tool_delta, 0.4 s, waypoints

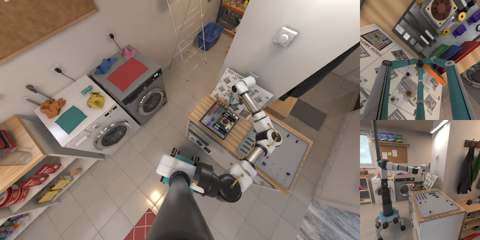R 439 945 510, 0 100 0, -89 0 45, 15, tips 0 -13 198, 12 5 199, -12 9 199. Base. Camera 1063, 0 93 36, 100 0 0

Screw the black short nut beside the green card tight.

R499500500500500500507t500497500i504502500m498502500
